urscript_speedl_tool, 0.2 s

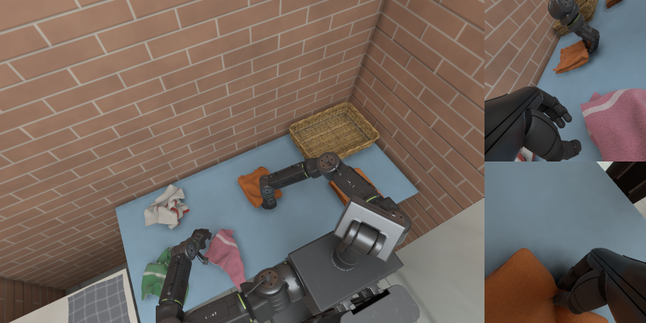R 37 1313 567, -23 87 44, 39 50 -77, 0, tips 13 31 105, 18 42 106, 3 40 106, -10 38 102, -23 40 92. L -242 1185 329, -1 100 0, -35 0 -94, 26, tips 13 -20 104, 18 -58 105, 3 -59 105, -11 -59 102, -24 -60 92. Base. Camera 1328, -6 85 52, 100 7 0

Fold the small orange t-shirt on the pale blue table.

speedl(in_tool([-0.001, -0.035, -0.048, 0.00, 0.00, 0.00]), a=5) # right
rq_move(255) # right
set_thumb([0.000, 0.000, 0.000]) # right
set_index([0.000, 0.000, 0.000]) # right
set_middle([0.000, 0.000, 0.000]) # right
set_ring([0.000, 0.000, 0.000]) # right
set_little([0.000, 0.000, 0.000]) # right
speedl(in_tool([0.000, 0.000, 0.000, 0.00, 0.00, 0.00]), a=5) # left
rq_move(172) # left
set_thumb([0.000, 0.000, 0.000]) # left
set_index([0.000, 0.000, 0.000]) # left
set_middle([0.000, 0.000, 0.000]) # left
set_ring([0.000, 0.000, 0.000]) # left
set_little([0.000, 0.000, 0.000]) # left
set_base([0.000, 0.000, 0.00])
